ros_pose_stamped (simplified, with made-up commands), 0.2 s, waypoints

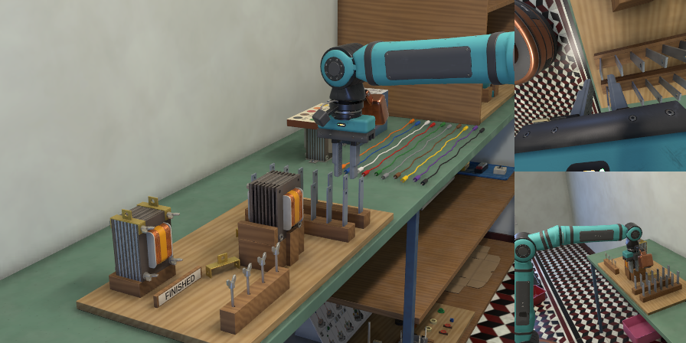R 727 -14 173, 0 0 -100, 99 16 0, 24. Base. Camera -61 1214 653, 61 -73 -31, -77 -64 -3
pose: {position: {x: 0.7275, y: -0.0138, z: 0.1729}, orientation: {x: -0.648, y: -0.762, z: 0.000, w: 0.003}}
gripper: {position: 0.0243}
base: {forward: 0.0000, left: 0.0000, turn_left: 0.000}

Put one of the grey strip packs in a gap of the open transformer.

pose: {position: {x: 0.7296, y: -0.0168, z: 0.1386}, orientation: {x: -0.652, y: -0.758, z: -0.003, w: 0.001}}
base: {forward: 0.0001, left: -0.0001, turn_left: 0.000}
